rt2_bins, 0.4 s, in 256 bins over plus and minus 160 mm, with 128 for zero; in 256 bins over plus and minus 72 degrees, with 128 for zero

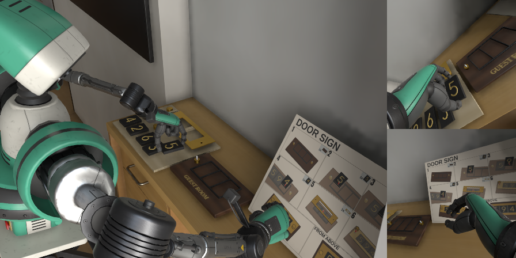R 453 -299 931, 26 76 -59, 97 -20 17, 13, tips 15 33 125, 24 61 125, 6 61 125, -10 40 66, -21 39 60. L 448 163 877, 0 0 -100, -100 10 0, 43, tips 15 -8 125, 15 -87 125, 6 -44 65, -10 -41 58, -22 -41 52. Base. Camera -96 -971 1701, 41 75 -52, 86 -51 -4

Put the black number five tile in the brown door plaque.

0 128 128 128 128 128 128 220 128 128 128 128 128 128 128 128 128 128 128 128 128 128 128 162 56 132 118 124 136 181 128 128 128 128 128 128 128 127 128 127 127 127 128 127 127 128 128 128
